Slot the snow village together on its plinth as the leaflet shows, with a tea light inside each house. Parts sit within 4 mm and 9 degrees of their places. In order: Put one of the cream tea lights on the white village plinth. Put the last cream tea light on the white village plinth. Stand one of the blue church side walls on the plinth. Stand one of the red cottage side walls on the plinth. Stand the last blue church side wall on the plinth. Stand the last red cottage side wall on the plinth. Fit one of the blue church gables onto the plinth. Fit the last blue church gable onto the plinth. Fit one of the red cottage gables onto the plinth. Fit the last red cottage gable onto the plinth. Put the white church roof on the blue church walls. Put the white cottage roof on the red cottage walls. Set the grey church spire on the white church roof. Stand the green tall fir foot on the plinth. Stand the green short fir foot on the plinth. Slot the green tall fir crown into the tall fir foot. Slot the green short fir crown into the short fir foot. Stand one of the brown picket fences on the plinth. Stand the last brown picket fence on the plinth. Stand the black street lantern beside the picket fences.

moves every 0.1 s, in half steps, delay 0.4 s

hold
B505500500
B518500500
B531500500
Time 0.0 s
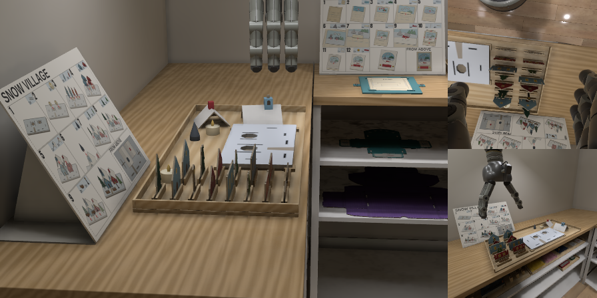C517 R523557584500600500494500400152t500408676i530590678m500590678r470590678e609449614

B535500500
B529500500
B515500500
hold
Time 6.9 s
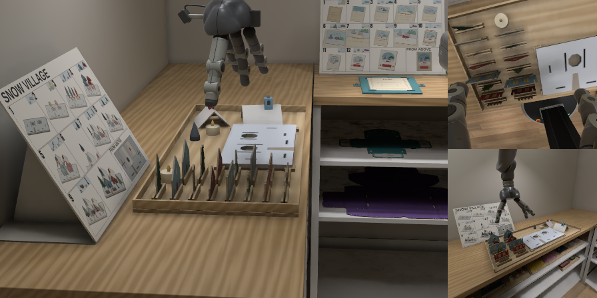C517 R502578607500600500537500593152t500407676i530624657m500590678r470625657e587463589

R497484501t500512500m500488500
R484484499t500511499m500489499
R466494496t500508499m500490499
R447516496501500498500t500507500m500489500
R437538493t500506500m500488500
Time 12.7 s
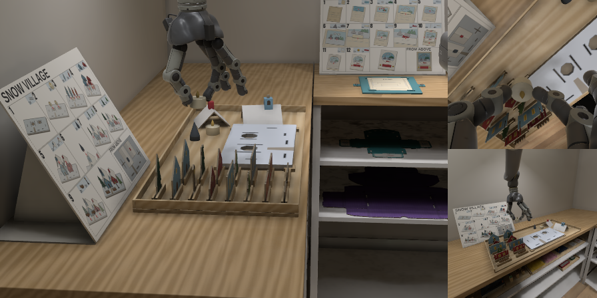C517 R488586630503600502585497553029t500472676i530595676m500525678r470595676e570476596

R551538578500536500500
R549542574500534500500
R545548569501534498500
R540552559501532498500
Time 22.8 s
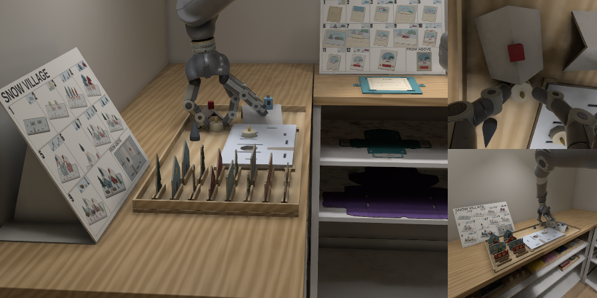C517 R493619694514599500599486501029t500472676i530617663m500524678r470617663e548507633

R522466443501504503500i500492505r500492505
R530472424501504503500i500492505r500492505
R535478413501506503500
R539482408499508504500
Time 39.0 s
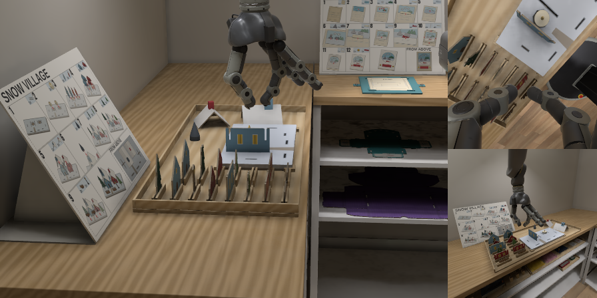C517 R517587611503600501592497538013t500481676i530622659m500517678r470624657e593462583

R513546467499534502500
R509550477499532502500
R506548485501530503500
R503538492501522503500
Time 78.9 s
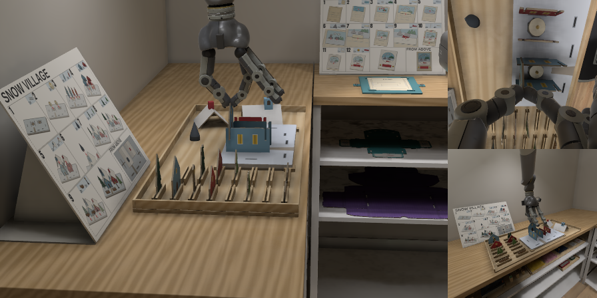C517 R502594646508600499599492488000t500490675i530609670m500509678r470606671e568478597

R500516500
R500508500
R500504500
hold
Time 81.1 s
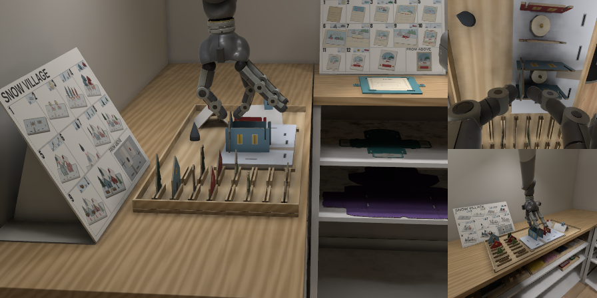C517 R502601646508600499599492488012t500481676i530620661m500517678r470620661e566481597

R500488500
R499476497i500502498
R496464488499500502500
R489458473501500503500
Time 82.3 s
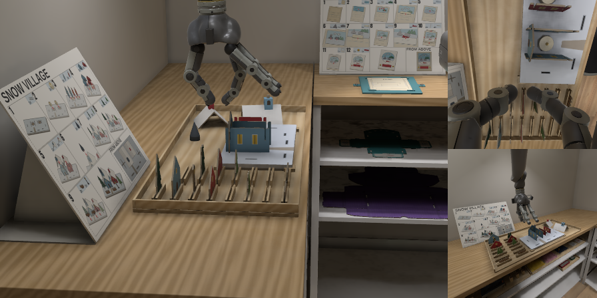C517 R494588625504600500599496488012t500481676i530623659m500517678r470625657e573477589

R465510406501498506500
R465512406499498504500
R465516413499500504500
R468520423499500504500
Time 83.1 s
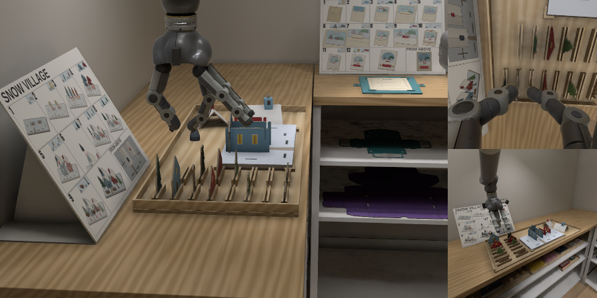C517 R478592585498600501599502488012t500481676i530623659m500517678r470625657e572490577

R500512500499500502500
hold
hold
hold
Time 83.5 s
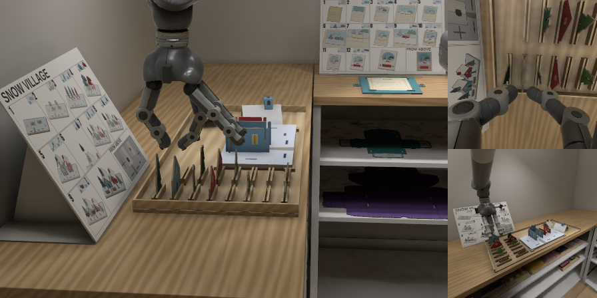C517 R475597579497600501599503488012t500481676i530623659m500517678r470625657e570495575

R502506501i500502498m500499500
R503514499t500503499i500501499m500494498r500498502
R503520499t500502500i500502498m500498500r500499500
R500522500t500504499i500502498m500493498r500498502
R500520500t500501501i500503497m500502501r500500499
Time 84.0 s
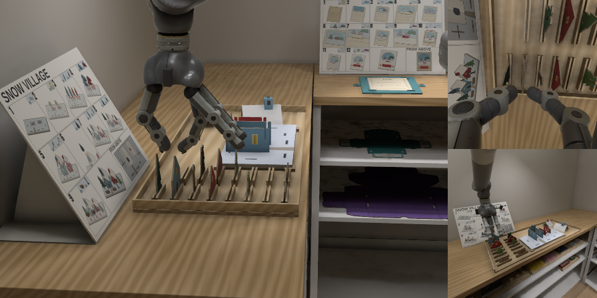C517 R475598579496600501599504488012t500481676i530622659m500517678r470625657e570495575

R500514500i500505496r500504496
R500506500t500499501r500504496
Ri500504497r500503497
Ri500501499r500503497
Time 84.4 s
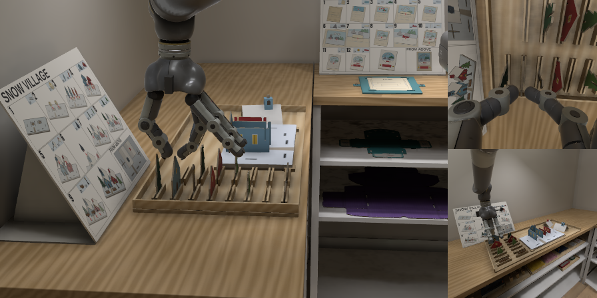C517 R475602579497600501599503488005t500483675i530621660m500512677r470621660e570497575

hold
Rt500504500m500496500r500504496
Rt500505500m500495500
Rt500505500m500495500
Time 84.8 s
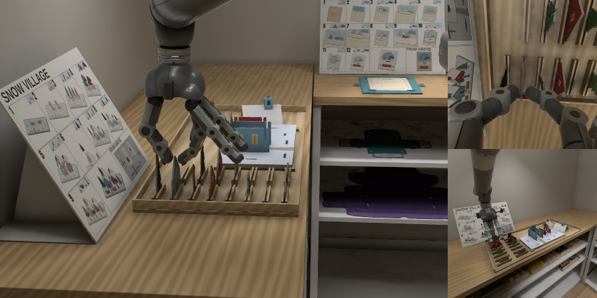C517 R475604579496600501599504488008t500483676i530626656m500515678r470621661e570498574

Rt500505500m500495500
Rt500505497i500501499m500492496
Rt500515492i500498501m500475487r500502499
Rt500525485i500495504m500462475r500498502
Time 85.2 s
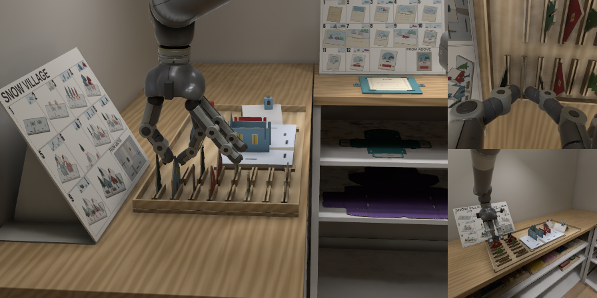C517 R475604579496600501599504488002t500486676i530623659m500512678r470620661e570498574

Rt500527484i500492506m500460473r500494505
R500498500i500494505m500460473r500492506
R500488500i500496503r500492506
R499474502t500526486i500498501r500494504
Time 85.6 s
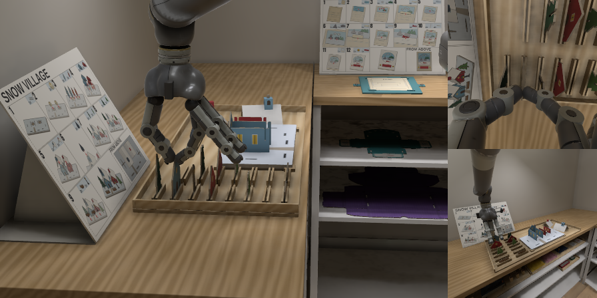C517 R475604579497600501599504488000t500489675i530618663m500509677r470620661e570498574

R501456503i500498501r500494504
R504442508
R519434525i500495503r500495503
R533432547499500497500
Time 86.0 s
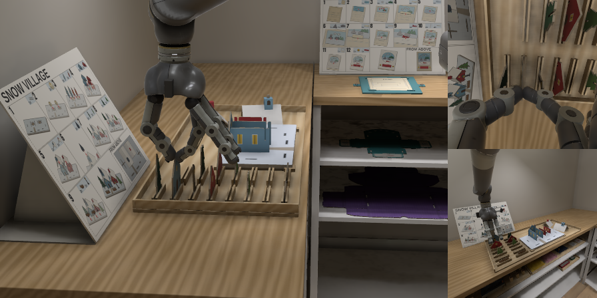C517 R476601579497600501599503488000t500490674i530610669m500509677r470611668e570496575

R547442566
R553454578501500496500i500496502r500497502
R557464583501500496500
R559470584501500496500
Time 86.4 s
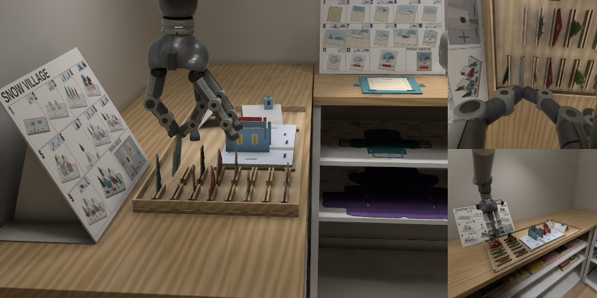C517 R479587584497600500599503488000t500490674i530605672m500509677r470605672e575486577

R561476585501500496500i500497501
R562480586501500496500i500497501r500501499
R561484588501500496500
R561486588501500496500i500496502r500500499
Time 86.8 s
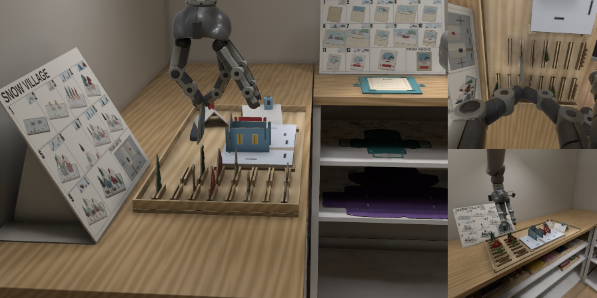C517 R492579602498600500599501488000t500490674i530601674m500509677r470603673e582473581

R561492588501500496500r500498501
R562498586501500496500m500459473r500496502
R557508583501500496500r500495502
R553520575501500496500
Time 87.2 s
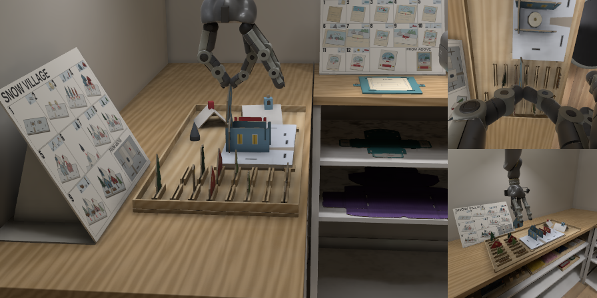C517 R505575621501600500599499488000t500490674i530598675m500509677r470603673e588464587

R539532556501500496500
R524540536i500499500r500497501
R511536515
R504526505
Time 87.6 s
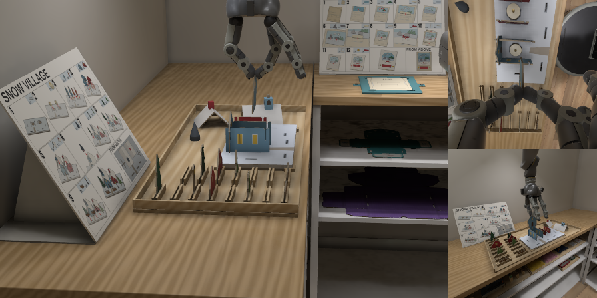C517 R518577639503600499599497489000t500490674i530595676m500509677r470597675e589459593

R502512501
R502504501
hold
hold
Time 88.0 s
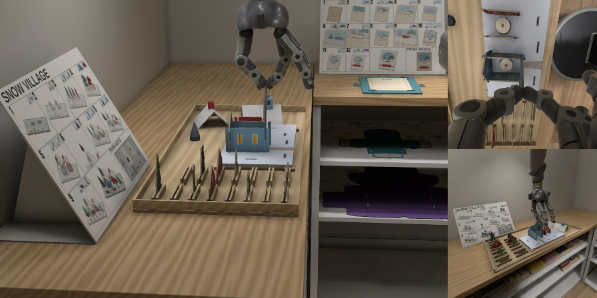C517 R522584643504600499599496488000t500490674i530594677m500509677r470595676e586461594

R500504500499502497500
R500510500499502494500
R500512500
R498514499
R500518500
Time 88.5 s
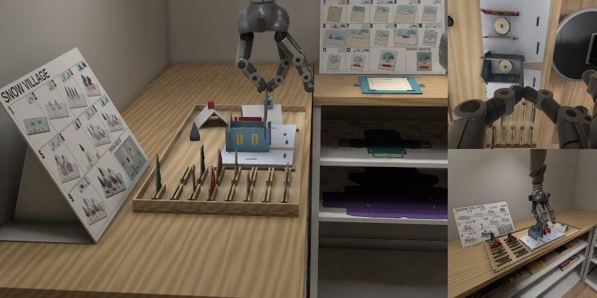C517 R522585644505600499599495488000t500490674i530594676m500509677r470595676e585462594

R500524500
R499526502
R500524500
R500520500
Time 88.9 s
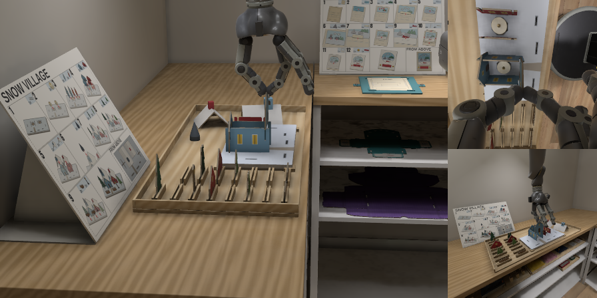C517 R522588643507600499599493488000t500490674i530594676m500509677r470595676e582464594

R500516500
R500518500
R500520500
R500522500
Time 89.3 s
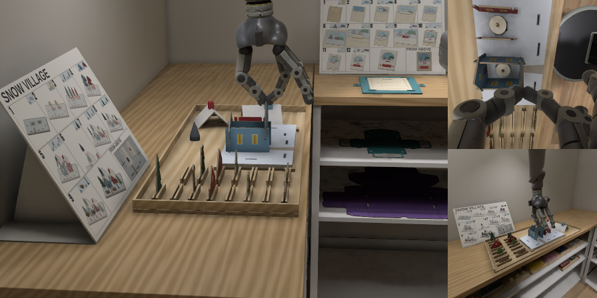C517 R522593644507600499599493488000t500490674i530594676m500509677r470595676e580467594

R502522501
R502518501
R500510500
hold
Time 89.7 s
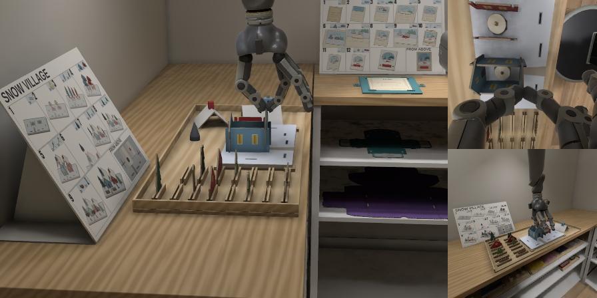C517 R522598644507600499599493488000t500490674i530594676m500509677r470595676e577469594

R500502500
hold
hold
Rt500513494m500477489
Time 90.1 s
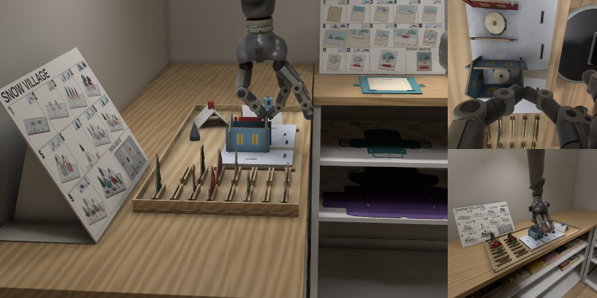C517 R522601644507600499599493488000t500490674i530594676m500509677r470595676e576470594

Rt500501500m500499500
Rt500498500m500501500
Rt500497500m500502500
Rt500496499m500502499
R500500500t500495500i500509496m500504500r500509496
Rt500494501i500517491m500505500r500519490
Rt500496501i500517491r500520489
Ri500516489r500516489
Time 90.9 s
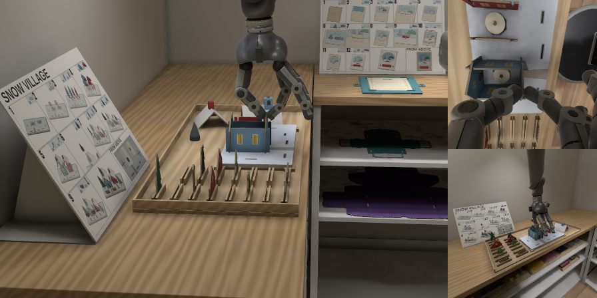C517 R522601644507600499599493488002t500487675i530594676m500512678r470595676e576470594

Ri500514490r500511491
Ri500511491r500505496
Ri500507494r500510491
Ri500503497r500509492
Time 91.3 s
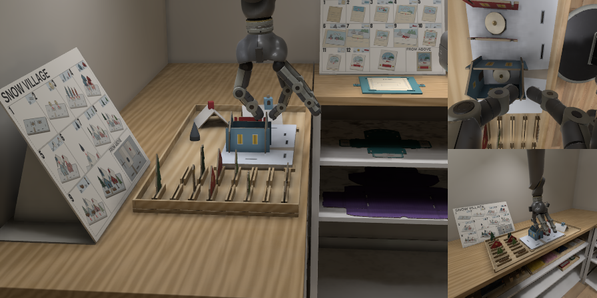C517 R522601644507600499599493488011t500482675i530612667m500517678r470616664e576470594

Ri500503497r500505496
Rr500505496
Rr500503497
Ri500503497
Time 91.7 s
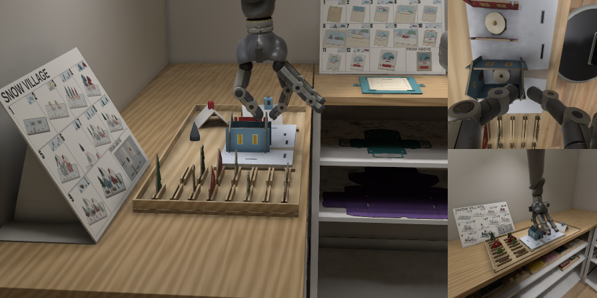C517 R522601644507600499599493488012t500482675i530620661m500517678r470621660e576470594

R501494498
R501482498i500503497r500503497
R497470493i500503497
R491460482i500503497e522486486
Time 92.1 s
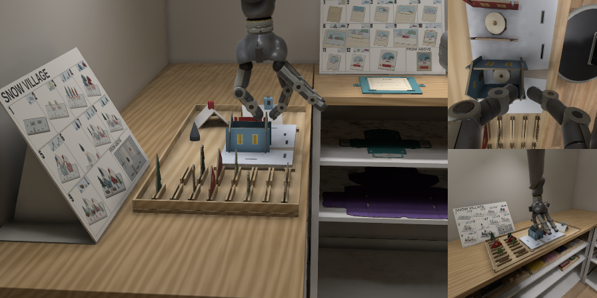C517 R522601644507600499599493488012t500482675i530619662m500517678r470623659e576470594

R483458462501500503500i500503497
R474466436
R468476420501500503500i500505496
R462488411501500503500
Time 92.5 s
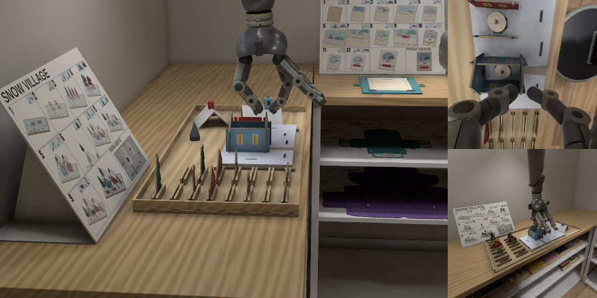C517 R521595642506600499599493487012t500482675i530617664m500517678r470622659e580468593

R459498407501498503500
R459504407499498504500i500505496
R459508407499500504500i500505496
R461510405499500504500
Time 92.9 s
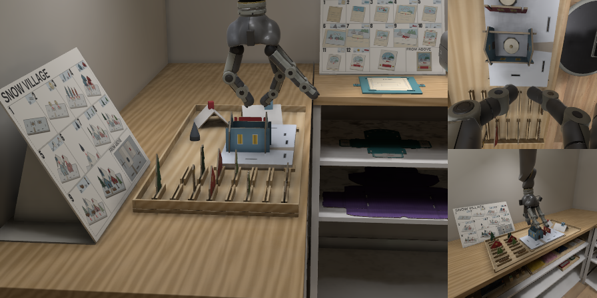C517 R514589625504600500599496487012t500482675i530618663m500517678r470622659e585467586

R461514405501500506500
R459516407501500506500i500502498
R463520412499500504500
R466524419499500504500
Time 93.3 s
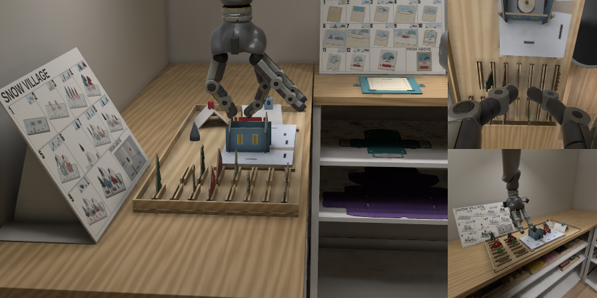C517 R505591605501600500599499488012t500482675i530623658m500517678r470622659e586472579

R470528431499500504500
R476530447499500504500
R485530468
R495526487
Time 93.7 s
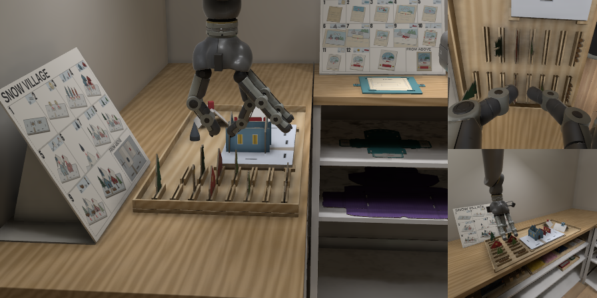C517 R497595585499600501599502487012t500482675i530623659m500517678r470622659e584480572

R498516496
R500506500
R500500500499500502500
hold
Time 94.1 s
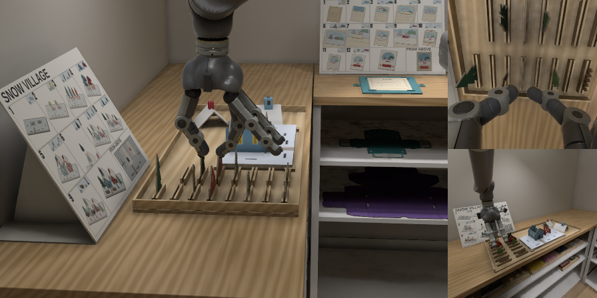C517 R493601577497600501599503487012t500482675i530623659m500517678r470622659e582486568

hold
R500506500t500501500i500502498m500498500r500502498
R500514500t500506498i500499500m500490496r500500499
R500522500t500502500i500502498m500497499r500503498
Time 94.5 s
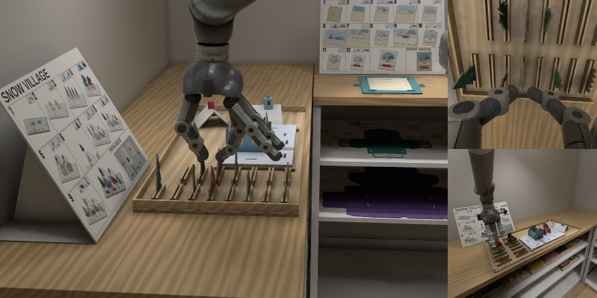C517 R493602577496600501599504487012t500482675i530623659m500517678r470622659e582486568

R500524500t500508498i500500499m500489496r500501499
R500522500t500501500i500505496m500500501r500505496
R500516500t500505498i500501499m500492497r500500499
Rt500496502i500505496m500507504r500505496
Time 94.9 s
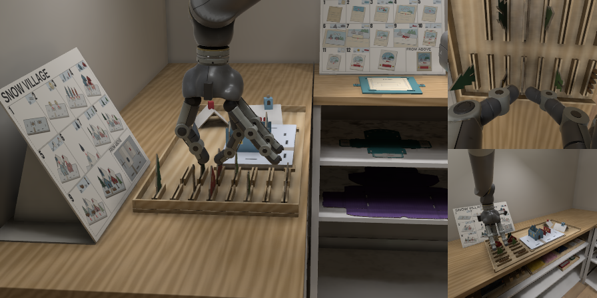C517 R493605577496600501599504487003t500485675i530620661m500511676r470619662e581487568

Rt500495502i500505496m500507503
Rt500494502m500508503r500505496
Rt500497501m500503501r500505496
Rt500499500m500499500r500503497
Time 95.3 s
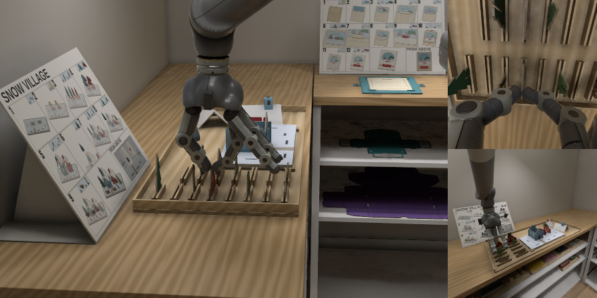C517 R493608577496600501599504487000t500486674i530619662m500510676r470619662e580489568

Rt500501500
hold
Rr500503497
hold
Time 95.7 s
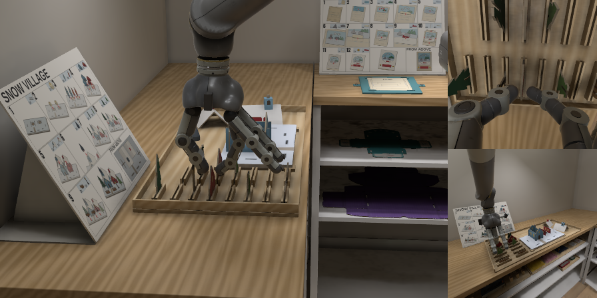C517 R493609577496600501599504487011t500482676i530624657m500516679r470624658e580489568

Rt500505500m500494500r500503498
hold
Rt500505500m500494500
Rt500505500m500495500
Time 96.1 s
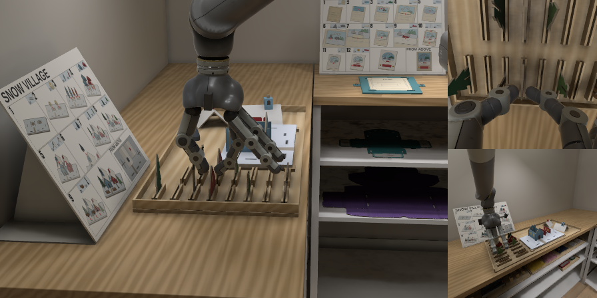C517 R493608577496600501599504487009t500483676i530625657m500515678r470622659e580489568

Rt500506497i500499501m500489495r500499501
Rt500517492i500495504m500473485r500494505
Rt500526485i500493506m500460473r500493506
Rt500528484i500493506m500458471r500492506
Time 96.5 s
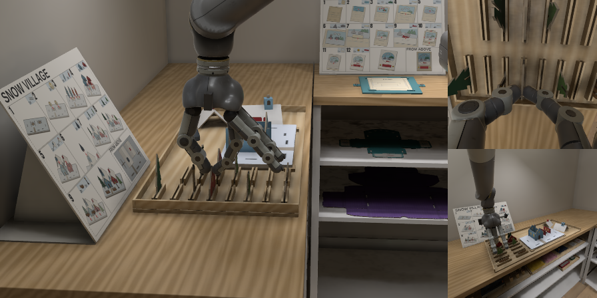C517 R493608577496600501599504487000t500487676i530625657m500510679r470624657e580489568

R500498500t500528484i500492506m500458471r500492506
R499488502i500492506r500492506
R499474502i500492506r500492505
R501458506i500492505r500492505
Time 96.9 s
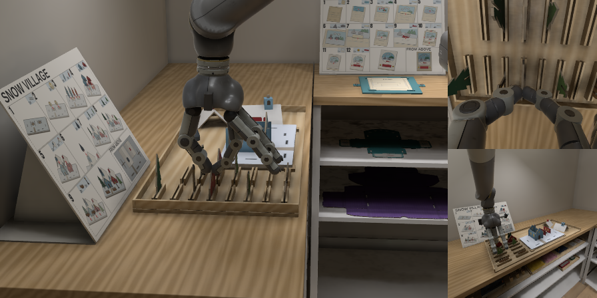C517 R493609577496600501599504487000t500489675i530619662m500508678r470618662e580489568

R501448516i500492505r500492505
R506444538i500495503r500492505
R507442561499500497500i500494503r500492505
R509446579t500527485r500493503
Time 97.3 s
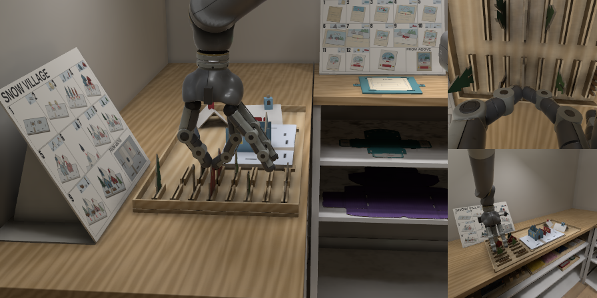C517 R493603577496600501599504487000t500489675i530609669m500508678r470608669e582486568

R511454590499500497500
R513462594501500496500i500496502r500497501
R512468596i500496502r500498501
R513472598499500497500
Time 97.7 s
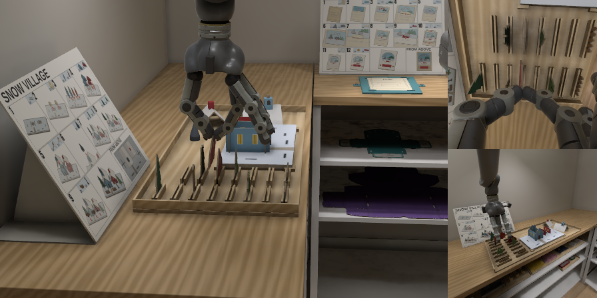C517 R494591589497600500599503487000t500489675i530601674m500508678r470599675e584478574

R514474599499500497500
R514476599499500497500i500498501
R513478598501500496500
R513482598
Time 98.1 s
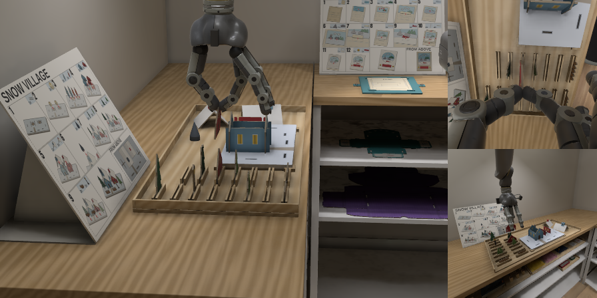C517 R497583610499600500599501488000t500489675i530597675m500508678r470595676e583471583

R512484600
R513488601499500497500
R513496601
R513508601502500497500
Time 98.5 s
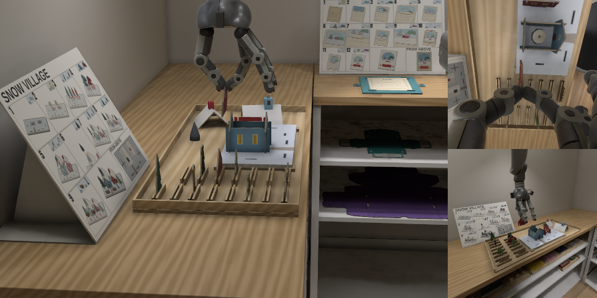C517 R500579632501600500599499488000t500489675i530596676m500508678r470595676e580468592

R514518597502500497500
R511536583
R508550566
R505554542501500498500
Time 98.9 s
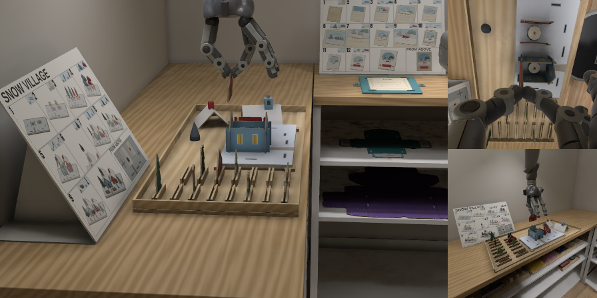C517 R504578654503600500599497488000t500489675i530596676m500508678r470595676e575468602

R503548521
R502536508500500500500
R502524501
R500512500
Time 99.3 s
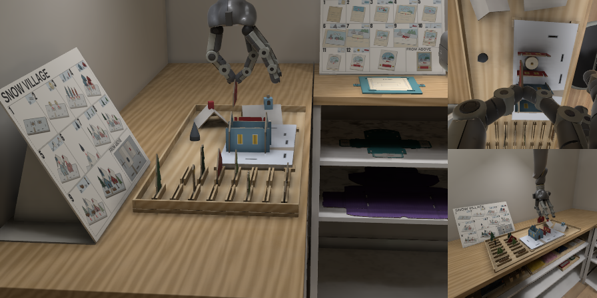C517 R505588669505600500599495488000t500489675i530596676m500508678r470595676e567474610

hold
hold
R500500500
R498504499499500497500
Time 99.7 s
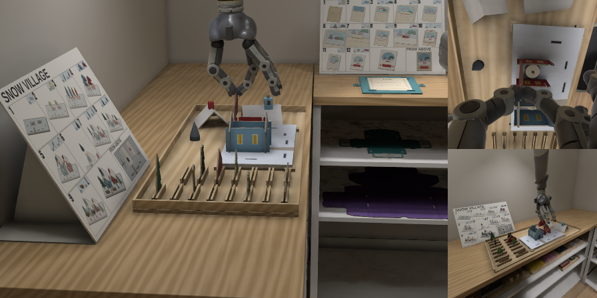C517 R506594670505600499599495488000t500489675i530596676m500508678r470595676e565477611

R498510499500502493500
R498512499
R500514500
R500514500
R500516500
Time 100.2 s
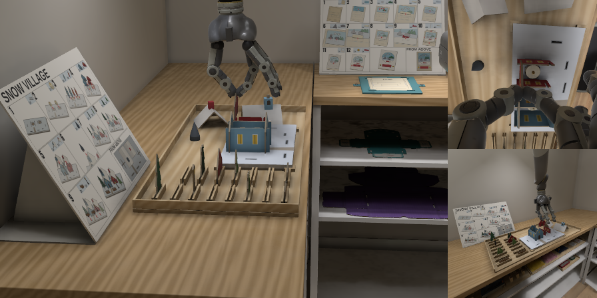C517 R506594670506600499599494488000t500489675i530596676m500508678r470595676e564478611

R500516500
R500516500
R500514500
R500516500e492514497
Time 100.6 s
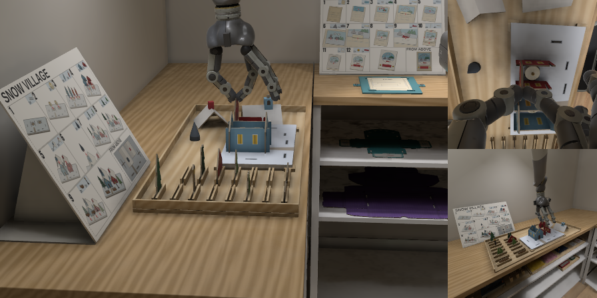C517 R505597670508600499599492487000t500489675i530596676m500508678r470595676e562480611

R501520498
R501524498
R500520500
R499512502
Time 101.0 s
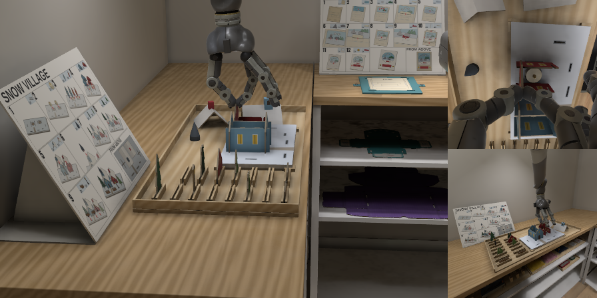C517 R505601670508600499599492487000t500489675i530596676m500508678r470595676e561482611

R500504500
hold
R500502500498500499500
hold
